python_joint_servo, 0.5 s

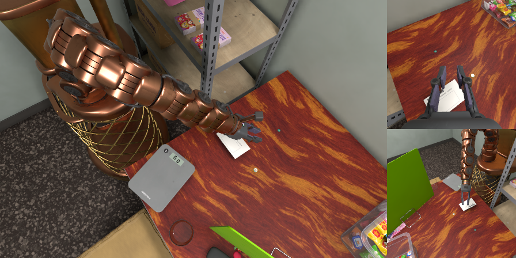R joints -44 11 21 25 -164 -1 -68, 599 412 144, 42 62 -66, 85 -53 5, 24. Torso joints 499. Camera 724 61 914, -32 21 -92, 55 83 0
arm.servo_j([-0.760, 0.188, 0.359, 0.442, -2.866, -0.012, -1.189])
arm.gripper.move(0.024)
torso.move(0.499)

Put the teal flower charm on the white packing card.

arm.servo_j([-0.914, 0.290, 0.390, 0.286, -2.699, -0.224, -1.519])
torso.move(0.500)
